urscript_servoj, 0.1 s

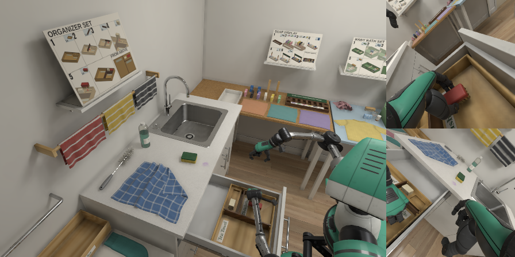R joints 110 80 -77 120 -97 74 -149, 505 -281 226, 0 1 -100, 98 19 0, 39, tips 15 9 116, 15 84 117, 6 43 74, -10 40 66, -22 39 59. L joints 81 19 -76 92 83 -63 -24, 463 -113 42, 0 1 -100, 2 100 1, 32, tips 15 -23 124, 24 -70 125, 6 -70 125, -10 -40 58, -21 -39 53. Torso joints 167. Base. Camera 486 764 1164, 31 -74 -59, -92 -40 1
servoj([1.9155, 1.3997, -1.3443, 2.0951, -1.6948, 1.2873, -2.6014]) # right
rq_move(150) # right
set_thumb([0.015, 0.009, 0.116]) # right
set_index([0.015, 0.084, 0.117]) # right
set_middle([0.006, 0.043, 0.074]) # right
set_ring([-0.010, 0.040, 0.066]) # right
set_little([-0.022, 0.039, 0.059]) # right
servoj([1.4107, 0.3249, -1.3220, 1.6130, 1.4567, -1.1068, -0.4179]) # left
rq_move(170) # left
set_thumb([0.015, -0.023, 0.124]) # left
set_index([0.024, -0.070, 0.125]) # left
set_middle([0.006, -0.070, 0.125]) # left
set_ring([-0.010, -0.040, 0.058]) # left
set_little([-0.021, -0.039, 0.053]) # left
set_torso([0.167])
set_base([0.000, 0.000, 0.0000])

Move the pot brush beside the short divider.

rq_move(149) # right
set_thumb([0.016, 0.009, 0.116]) # right
set_index([0.016, 0.083, 0.116]) # right
set_middle([0.006, 0.044, 0.073]) # right
set_ring([-0.010, 0.040, 0.065]) # right
servoj([1.4359, 0.3231, -1.3011, 1.6230, 1.4739, -1.1368, -0.4014]) # left
rq_move(210) # left
set_thumb([0.016, -0.033, 0.122]) # left
set_index([0.023, -0.065, 0.125]) # left
set_middle([0.006, -0.065, 0.124]) # left
set_ring([-0.010, -0.041, 0.056]) # left
set_little([-0.021, -0.041, 0.052]) # left
set_base([0.000, 0.000, -0.0005])
